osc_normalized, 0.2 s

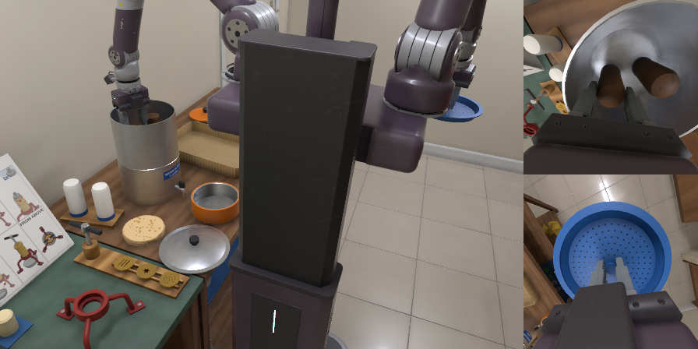R 462 -280 1122, 24 -5 -97, -22 -98 0, 21. L 99 579 1015, 1 0 -100, 90 -43 1, 49. Base. Camera -798 -176 1579, 79 30 -54, 37 -93 3

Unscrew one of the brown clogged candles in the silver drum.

[0.000, 0.000, 0.000, 0.000, 0.000, 0.000, 0.66, 0.000, 0.000, 0.006, 0.009, 0.010, -0.167, -0.25, 0.000, 0.000, 0.000]
